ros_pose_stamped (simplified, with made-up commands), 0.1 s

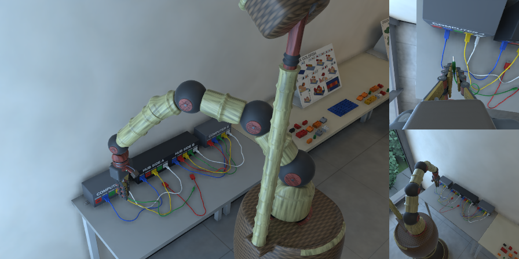R 582 394 118, 0 -1 -100, 33 -94 1, 9. Base. Camera -592 879 1423, 65 -46 -61, -57 -82 3
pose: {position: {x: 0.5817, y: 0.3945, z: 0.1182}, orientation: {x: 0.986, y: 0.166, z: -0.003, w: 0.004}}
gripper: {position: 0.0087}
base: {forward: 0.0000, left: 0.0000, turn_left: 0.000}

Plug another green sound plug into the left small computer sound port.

pose: {position: {x: 0.6148, y: 0.4023, z: 0.0834}, orientation: {x: 0.996, y: 0.087, z: 0.004, w: 0.001}}
gripper: {position: 0.0000}
